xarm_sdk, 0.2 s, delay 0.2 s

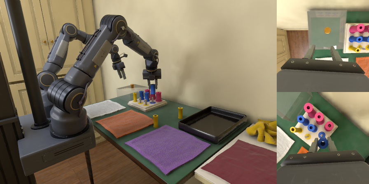R 617 -68 144, 24 24 -94, 70 -72 0, 32. L 595 256 178, 26 -2 -97, -9 -100 0, 53. Base. Camera -96 -868 412, 57 77 -27, 79 -61 -7
right.set_servo_cartesian([616.7, -67.9, 143.8, -179.9, -20.0, 44.3])
right.set_gripper_position(244)
left.set_servo_cartesian([594.9, 255.8, 177.9, 179.9, -15.1, -5.1])
left.set_gripper_position(409)
base.move(0.0, 0.0, 0.0)

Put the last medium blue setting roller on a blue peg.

right.set_servo_cartesian([624.8, -48.9, 127.5, -179.9, -20.2, 44.3])
right.set_gripper_position(226)
left.set_servo_cartesian([594.8, 255.7, 177.9, 179.9, -15.1, -5.1])
base.move(-0.1, -0.1, 0.0)
